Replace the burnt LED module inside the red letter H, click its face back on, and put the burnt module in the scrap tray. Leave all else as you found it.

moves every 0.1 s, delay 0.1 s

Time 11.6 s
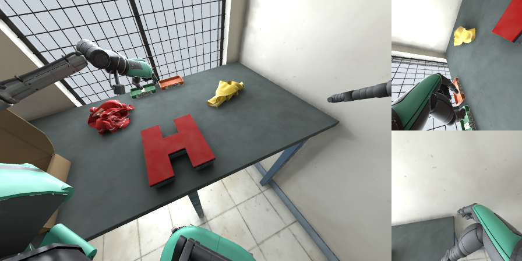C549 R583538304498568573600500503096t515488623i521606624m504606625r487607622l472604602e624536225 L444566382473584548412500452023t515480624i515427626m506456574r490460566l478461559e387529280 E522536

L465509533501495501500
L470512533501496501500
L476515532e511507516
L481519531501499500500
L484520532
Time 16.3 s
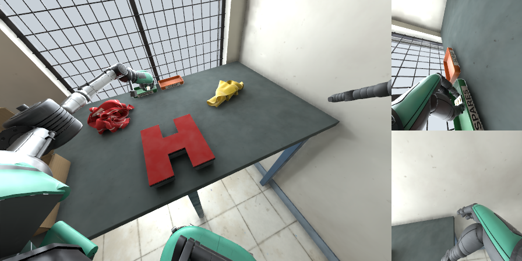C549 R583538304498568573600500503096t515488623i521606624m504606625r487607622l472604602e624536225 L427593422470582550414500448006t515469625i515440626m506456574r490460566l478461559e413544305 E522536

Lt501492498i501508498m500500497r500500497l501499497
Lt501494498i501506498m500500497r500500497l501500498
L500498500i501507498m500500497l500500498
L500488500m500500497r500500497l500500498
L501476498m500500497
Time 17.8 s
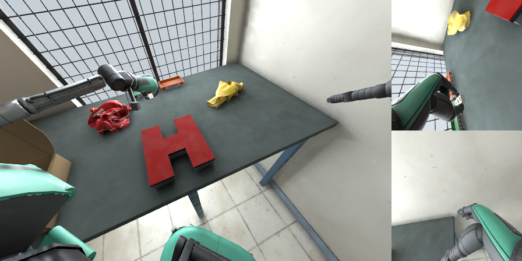C549 R583539304498568573600500503096t515488623i521606624m504606625r487607622l472604602e624536225 L445582381468582548417501444006t515468624i516440625m506455563r490458557l478458551e389531282 E522536

L523501450499497500500r500499499
L523502451
L520506456499498500500
L516512464
L510520479
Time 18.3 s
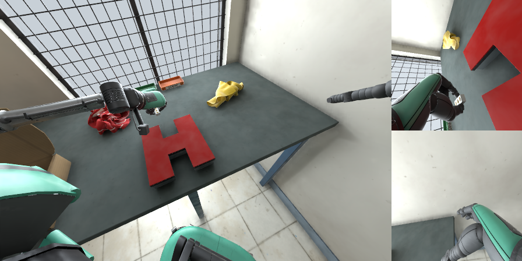C549 R583539304498568573600500503096t515488623i521606624m504606625r487607622l472604602e624536225 L457583356466582546420500441006t515468624i516440625m506455563r490457556l478458551e384526274 E522536

L503524492
L500520499t501488496i502512496
L500514500t500492498i501507498
L501510500t500494499i501506499m500500501
L500509499r500500501l501500501
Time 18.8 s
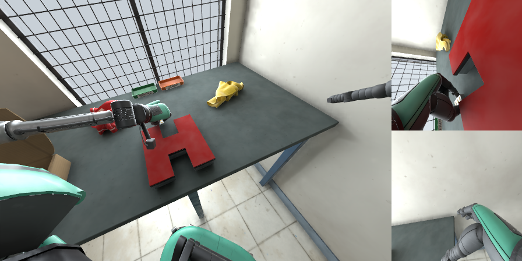C549 R583539304498568573600500503096t515488623i521606624m504606625r487607622l472604602e624536225 L458593352466582546420500440006t515468624i515440626m506455563r490457556l478458551e385528275 E522536

L500506499i501507498m500501502
hold
L499503500t501492498i501509497
Lt502491497i502510497m500500499
Lt501492498i501508498
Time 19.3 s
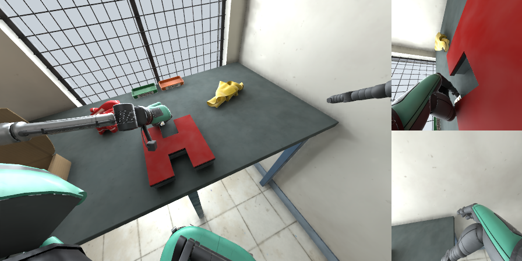C549 R583539304498568573600500503096t515488623i521606624m504606625r487607622l472604602e624536225 L458595352466582546420501441006t515469624i515440626m507456565r490457557l479458552e385529276 E522536

L499501500t500498499i500503499m500499500
L499500500t500501500i500499500m500500501
L499500500500499500500t500502500i500498500
Lt500502500
Lt500502500i500497500
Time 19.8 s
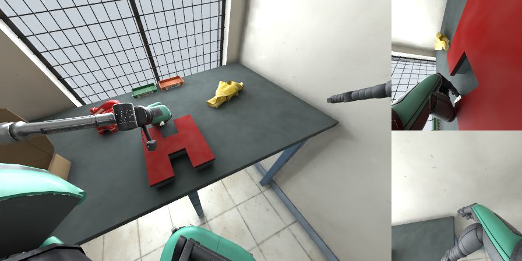C549 R583539304498568573600500503096t515488623i521606624m504606625r487607622l472604602e624536225 L458595352466582546420501440009t515470624i515438626m507456565r490457557l479458552e385528275 E522536

L500498500t500506500i499493500m500500501r500501501l500501501
L501491499t500512500i499486499m500499503r500502504l500502503
L502482497t501514500m500499504r500500504l500501502
L505472494t500506500i500494500m500499504r500501503l501502503
L508467491t501500500m500501505r500500502l501502503
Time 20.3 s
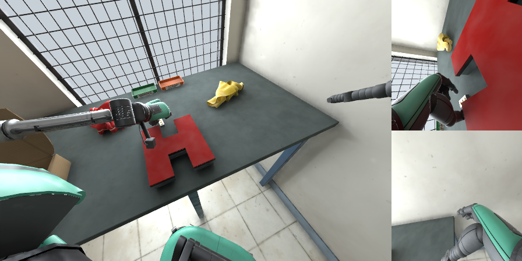C549 R583539304498568573600500503096t515488623i521606624m504606625r487607622l472604602e624536225 L459589351466582546420500440028t515483624i515425625m507455568r490458561l478460554e385527274 E522536

L514471486t500503500i500495500m500501504r500500502
L519480482t500509500i500490500m500501504r500500502l500500502
L517488484t500515500i500485500r500500502
L512493488t500517500i500483500r500500502l500500501
L506497494t500515500i500486500l500500501
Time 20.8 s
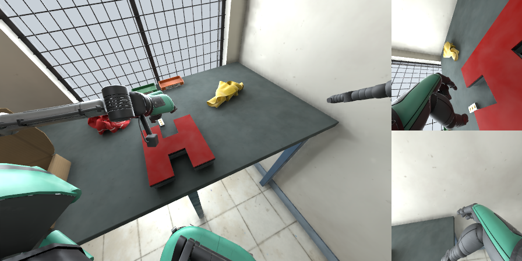C549 R583539304498568573600500503096t515488623i521606624m504606625r487607622l472604602e624536225 L467578344466582546420500440045t515494625i515412626m507456574r490459564l479462558e385527276 E522536

L502499498r500501501l500500501
Lr500501501l500499501
hold
R500499500 L500499500
R500494499e500495499 L500494499e500497499
R499485498501500500500e499486496 L500486499e500489498
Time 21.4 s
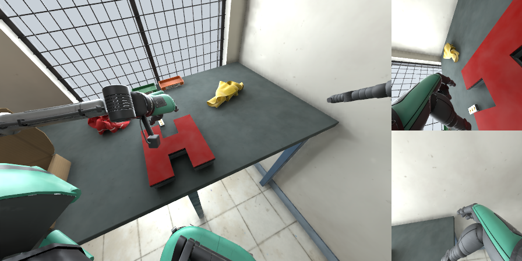C549 R583538304498568573600500503096t515488623i521606624m504606625r487607622l472604602e624536225 L468577343466582546420500440063t515506624i515401625m507456574r490460566l478461559e386528276 E522536

R499477498e497477493 L500478499501500500500e500482498
R499473498e496473493 L500473499e500479498
R500473499e496473494 L500473499e500479498
R500477500e497474493 L500477500e500481498
R500481501e497476493 L500480501e500483498
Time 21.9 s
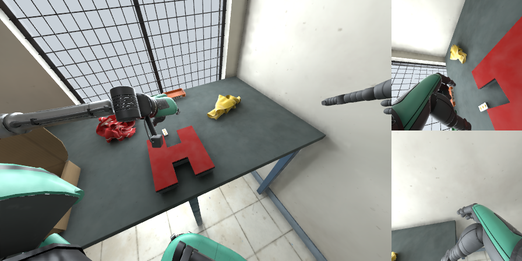C546 R585538309498567574600500503096t515488623i521606624m504606625r487607622l472604602e625537228 L470577348466582547420501440063t515506624i515401625m507456574r490460566l478461559e388532282 E522536

R500482501e497478493 L500482500e500485498
R500480500e497477494 L500480500e500484498
R500481500e497478495 L500481500e501485498
R501484501e497480495 L500484500e501488498
R501490501499500500500e497483494 L500490500499500500500e501490498
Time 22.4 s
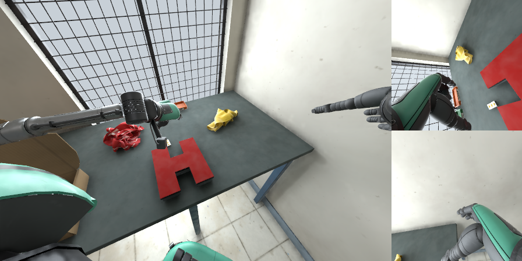C543 R588541314498567574600500502096t515488623i521606624m504606625r487607622l472604602e625538229 L473580354466582547420501440063t515506624i515401625m507456574r490460566l478461559e390537287 E522536

R500497501e498491496 Le500496500
L500500501
hold
hold
R500499500
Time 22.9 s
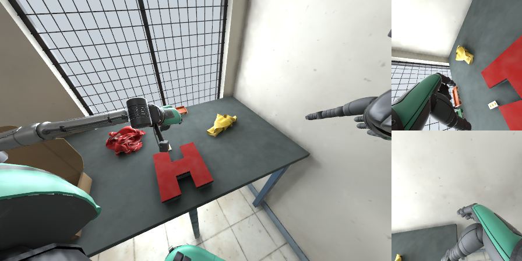C542 R588544316498568573600500502096t515488623i521606624m504606625r487607622l472604602e625538229 L474583355466582546420500440063t515506624i515401625m507456574r490460566l478461559e391539288 E522536

R500499499
B499499507
B498499518
B496499531
B495498543
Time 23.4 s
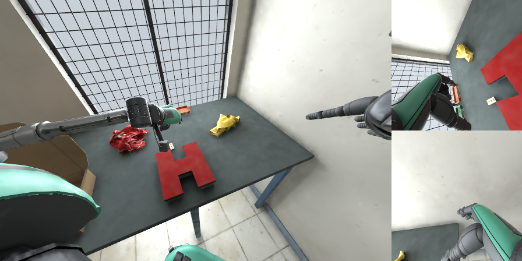C542 R588545316498568573600500502096t515488623i521606624m504606625r487607622l472604602e625538228 L473583355466582546420500440063t515506624i515401625m507456574r490460566l478461559e392539289 E522536

L499499499 B494497554
B493497562
B492496568
B491496572
B491496575
